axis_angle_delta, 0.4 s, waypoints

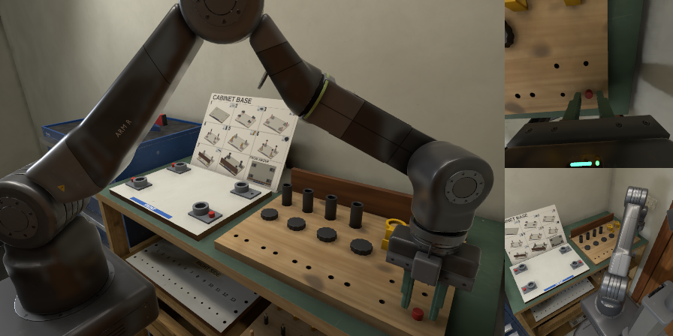R 398 -524 48, 0 0 -100, 5 -100 0, 29. Base. Camera -50 -575 443, 69 61 -37, 65 -76 -4

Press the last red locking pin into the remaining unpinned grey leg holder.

position: 0.0 0.1 -1.2; rotation: -0.82 -0.56 -0.13 0.1; gripper: 0.0
base: 0.0 0.0 0.0
